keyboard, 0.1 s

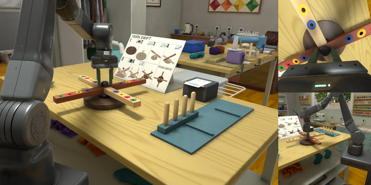R -149 322 1033, -1 100 -1, -95 -1 -32, 42. Base. Camera 1399, 1 33 94, 100 -2 0

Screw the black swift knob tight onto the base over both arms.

> f1 s1 q4
